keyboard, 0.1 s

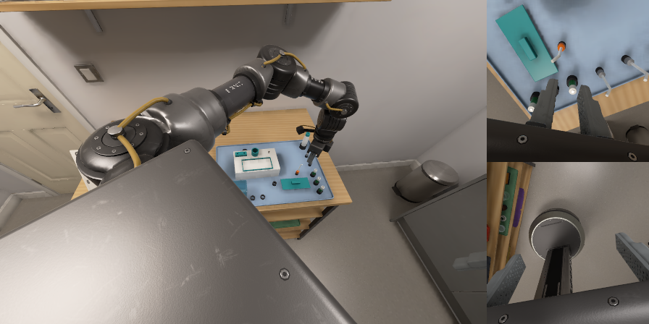R 408 340 -12, 0 100 0, 62 0 -78, 110. L 292 596 459, 0 100 -1, 56 1 83, 25. Base. Head 52 54. Camera 733, 0 81 59, 100 0 0

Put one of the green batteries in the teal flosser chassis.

L> d10 f10 s1 e1
